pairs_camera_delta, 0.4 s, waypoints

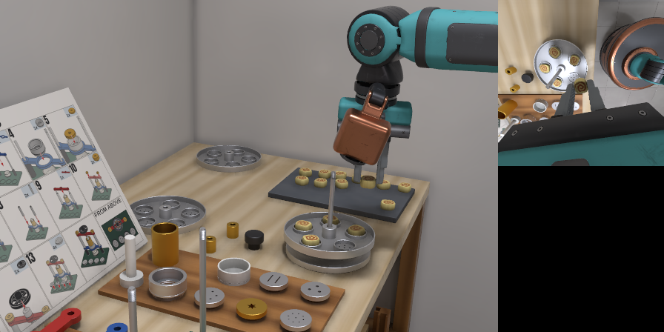R 194 14 1064, -2 93 36, 98 9 -17, 24. Camera 536, 2 -94 -35

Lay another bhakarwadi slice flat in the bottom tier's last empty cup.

position x=-34 y=+79 z=+10 rotation rx=-0.5 ry=-4.8 rz=-1.8 grip=-1
